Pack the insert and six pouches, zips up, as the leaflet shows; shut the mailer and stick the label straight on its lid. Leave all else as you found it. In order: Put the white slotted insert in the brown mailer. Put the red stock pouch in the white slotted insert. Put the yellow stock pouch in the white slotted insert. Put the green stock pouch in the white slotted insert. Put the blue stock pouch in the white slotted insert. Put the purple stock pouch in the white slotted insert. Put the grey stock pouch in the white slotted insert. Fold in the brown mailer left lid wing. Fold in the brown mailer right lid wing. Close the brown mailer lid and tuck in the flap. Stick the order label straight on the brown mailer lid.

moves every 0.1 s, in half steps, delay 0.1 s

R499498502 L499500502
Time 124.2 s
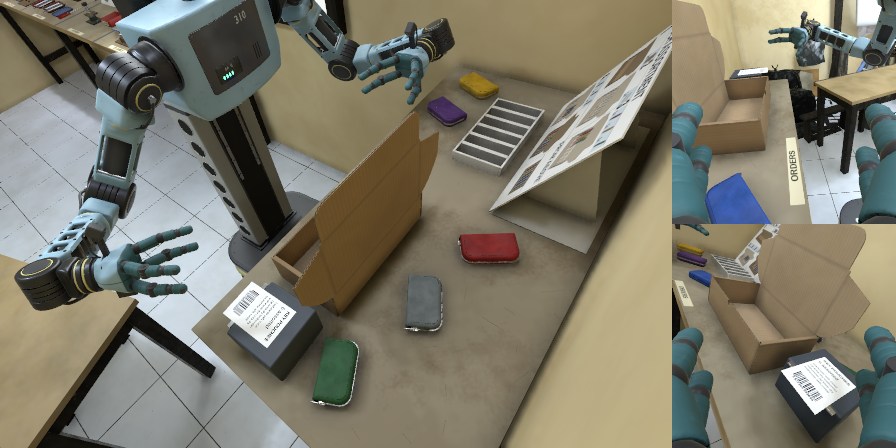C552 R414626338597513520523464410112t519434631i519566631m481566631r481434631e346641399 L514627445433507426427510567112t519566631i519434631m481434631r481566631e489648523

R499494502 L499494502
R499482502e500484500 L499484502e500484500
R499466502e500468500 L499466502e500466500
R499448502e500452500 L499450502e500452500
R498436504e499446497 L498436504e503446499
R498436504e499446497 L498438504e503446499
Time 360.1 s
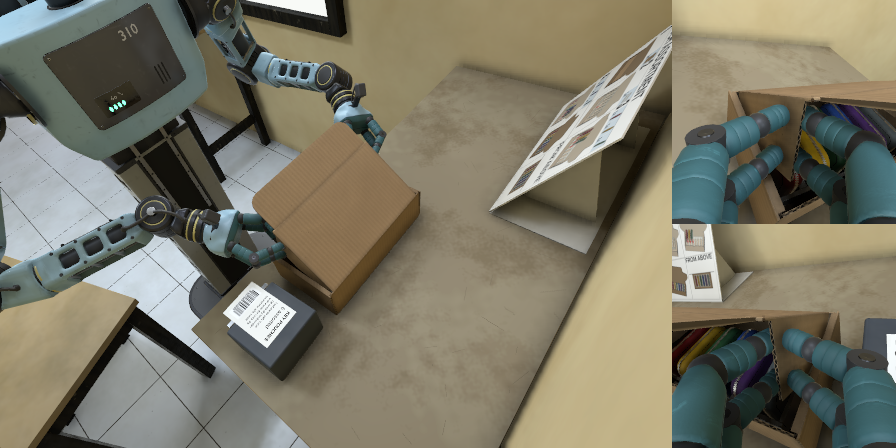C552 R454638347594530482474525407000t518492631i519506628m481511632r481494632e333616325 L499638398529530409410475463000t519511631i519497628m481491632r481508632e423623494

R498516504t500497500i500503500m500503500r500497500e486516527 Lt500503500i500496501m500497500r500503500
R501508503499498502500t500495500i500505501m500504500r500495500e492510518 L496510498t500504500i500494501m500496500r500505500
R494502508t500492500i500510502m500506499r500489499e488508517 L491502505502502501500t500505499i500490502m500493499r500507499
R484494513t500495500i500512503m500505499r500492499e481506518 L483494514t500502500i500489503m500493499
R466488518i500511503m500504499e465502520 L476486531i500493502m500495499r500503500
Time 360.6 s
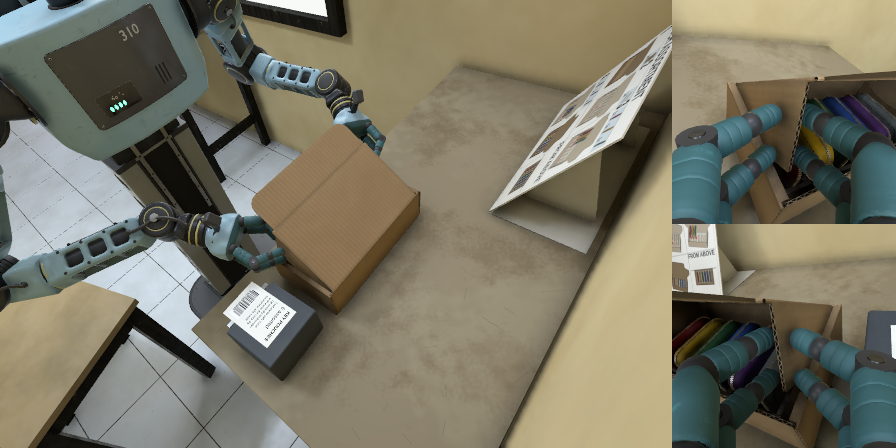C552 R453639348594530483475524406013t518485631i519514629m481517632r481486632e331618329 L498640398529529409410476464011t519516631i519489629m481485632r481515631e421622494

R450482515i500506502m500500499e450496524 L476482546i500497501m500498499
R440482503i500499501m500498500e435486524 L488482558m500501500
R438484486i500495500e427478523 L504484563
R448488480e436476518 L512488553
R460492481 L513492540
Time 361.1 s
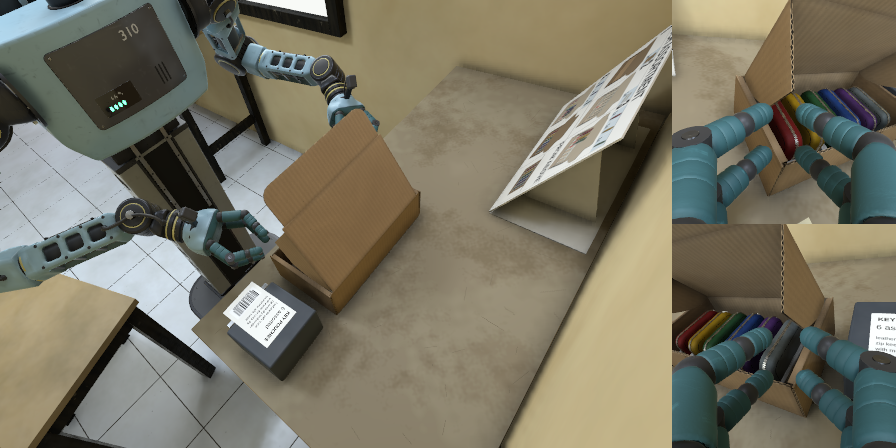C552 R442636348594530483475524406017t518484631i519518631m481517631r481484631e318616334 L496636410529530409410476464016t519516631i519484631m481483631r481517631e416617500

R477496488 L509494524
hold
hold
R498500499
hold
hold
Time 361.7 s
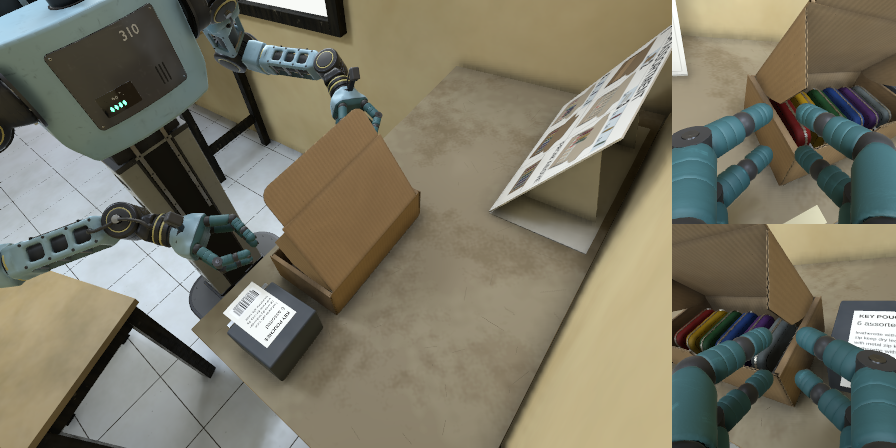C552 R439636346594530483475524406016t518484631i519516631m481516631r481484631e314614335 L497635413529529409410476464016t519516631i519484631m481483631r481517631e416617501

hold
hold
R499500497 L500502500
hold
hold
R500500500
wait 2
R505498509496498500500t500496500i500504500m500504500r500496500 L514496493502500505500
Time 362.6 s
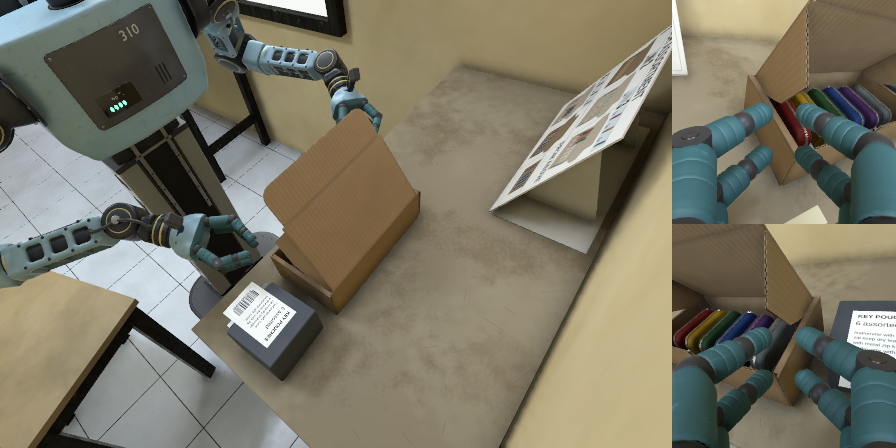C552 R439636346594530483475524406016t518484631i519516631m481516631r481484631e314614335 L498636413529529409410476464016t519516631i519484631m481484631r481517631e416617501

R511496520490492502500e513512506 L531492483503502512500
R525492537482486507500i500503500m500503500e530520502 L559488464508504523500
R536488553474478510500e549524493 L580488450513504532500
R545480563468474513500e568524479 L594486438516504539500
R548474566466470514500 L598488433519504543500
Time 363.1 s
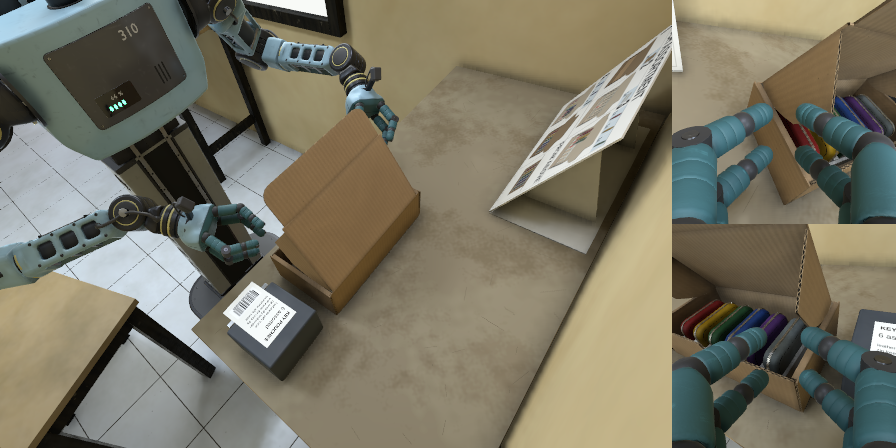C552 R444634354594533488484510402023t518480631i519520631m481520631r481480631e321618334 L509634404520539410414463465016t519516631i519484631m481484631r481517631e438618500

R548466566464468513500 L594492429520504545500
R545462567463468515500 L585496428520504545500
R545454567463468515500 L573502427520504544500
R544448565463468515500e615502476 L563506425520504544500
R545442563463466515500e623492477 L548512423520506544500
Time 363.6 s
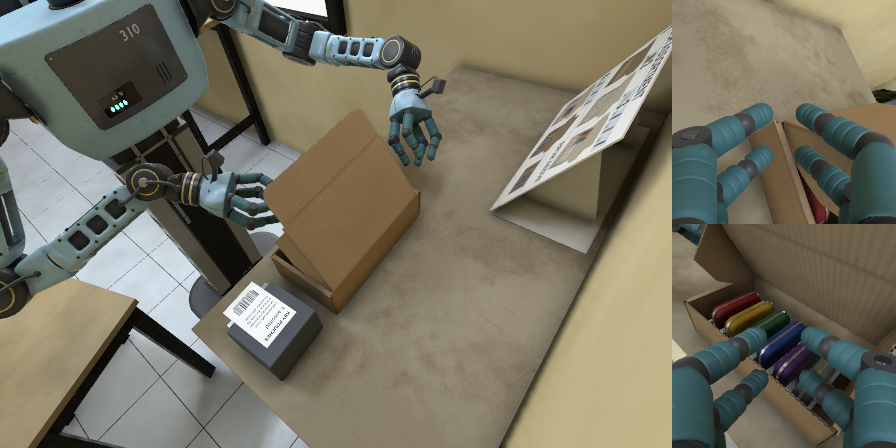C552 R455626368591541498505483402024t518480631i519520631m481520631r481480631e342621329 L526635389501554416428442462016t519516631i519484631m481484631r481517631e468613485

R544438560464468513500e629484479 L535516419520508544500
R545432558464468513500e634474488 L517520416520508544500
R545428557463468515500 L501524411520508544500
R546422555463468515500 L484528410520508544500
R548420551463468515500 L474530415520508539500
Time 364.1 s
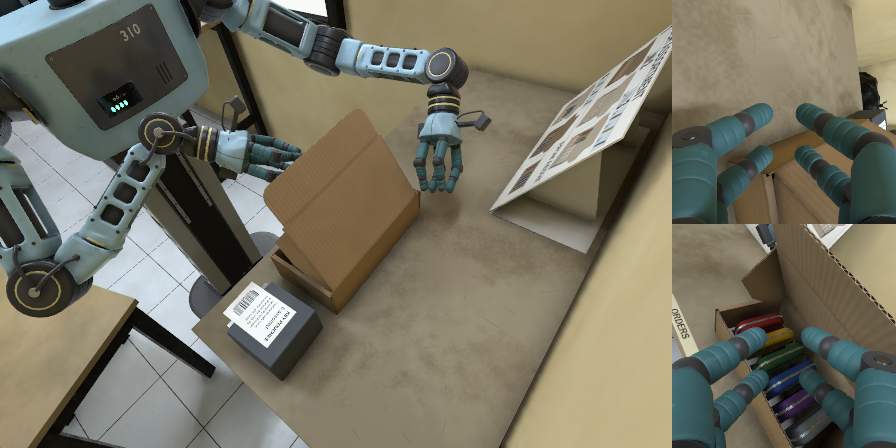C552 R465613380586551506530460413024t518480631i519520631m481520631r481480631e370616327 L530640371476562425448427456015t519516631i519484631m481484631r481517631e482608459

R549420547462468512500 L470526428517506531500
R553420544462470512500 L473518447512504523500
R559426541462470512500 L480510470508502512500
R564434538464472513500e599412527 L487504486
R561450531469474511500 L493500495502500501500
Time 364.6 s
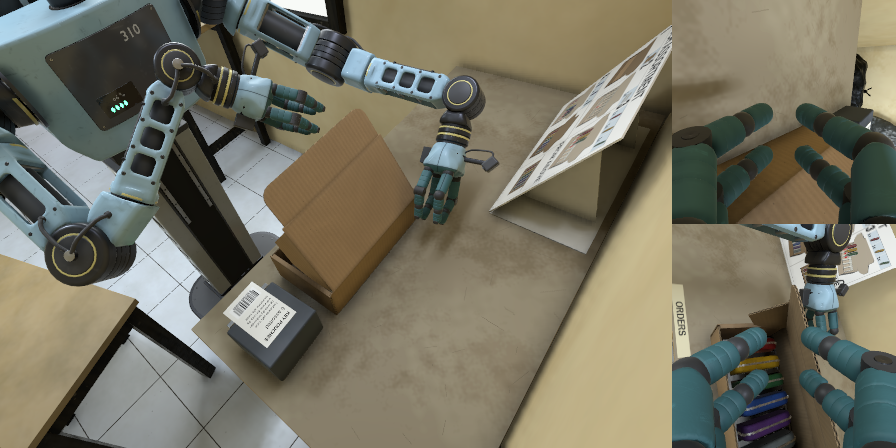C552 R478597389578561508551443436024t518480631i519520631m481520631r481480631e395601331 L525645361463563432458423451015t519516631i519484631m481484631r481517631e484604445

R553464523475480509500
R536478511484486506500
R520488504490494502500
hold
hold
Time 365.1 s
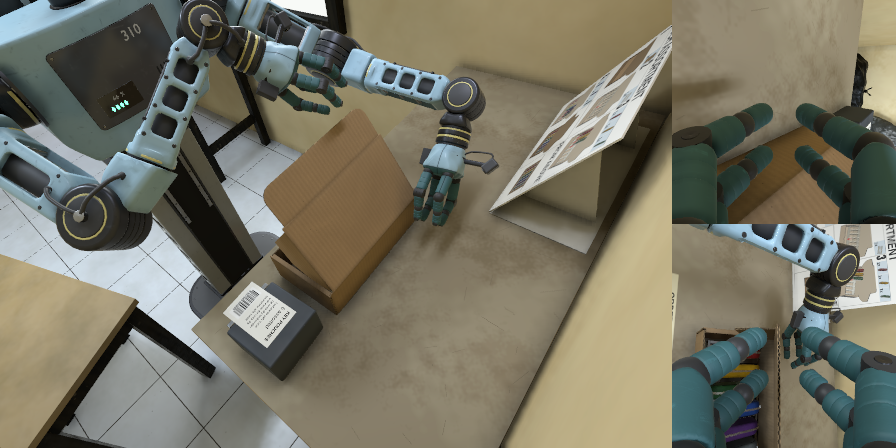C552 R486593392574566508560439449024t518480631i519520631m481520631r481480631e403592334 L525645361463564432458423451015t519516631i519484631m481484631r481517631e484604444

R498500499
hold
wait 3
R494498499 L495496502
hold
hold
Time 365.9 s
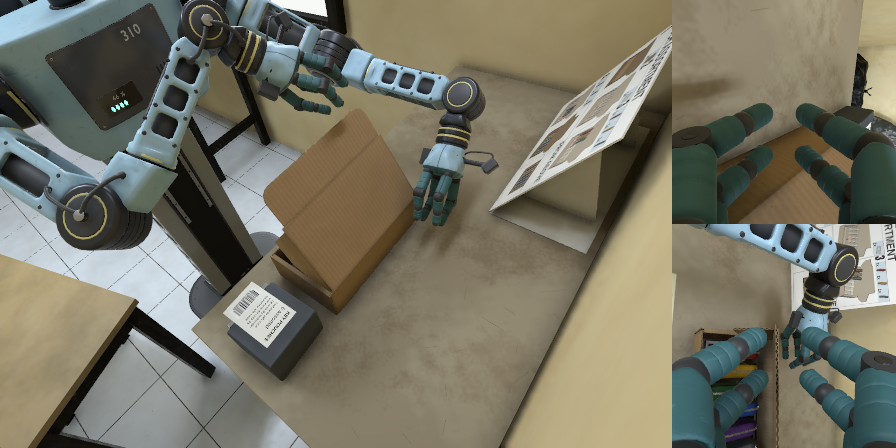C552 R486593392575566507560438449024t518480631i519520631m481520631r481480631e403592334 L525644361463564432458424451015t519516631i519484631m481484631r481517631e484604445

L496498500
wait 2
R496500500501498498500 L491500501504502500500
R494502499 L488504502511506500500
R495512496 L480510502522512499500
R501524492t500505500i500495500m500495500r500506500 L475516502529516497500
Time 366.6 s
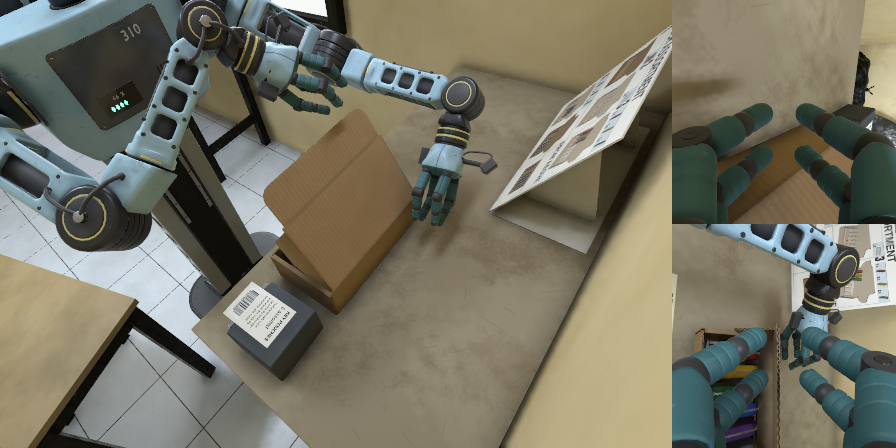C552 R485593392575566508560438449024t518480631i519520631m481520631r481480631e402593334 L524645361462566435457425449015t519516631i519484631m481484631r481517631e484603443

R511538485 L471520503532518496500
R517546481500498500500t500505500i500495500m500495500r500506500 L471522503529516497500
R516542483t500505500i500495500m500495500r500506500 L472522499523512497500
R513532486t500505500i500495500m500495500r500506500 L475520498
Rt500505500i500495500m500495500r500506500 L478514495507504499500
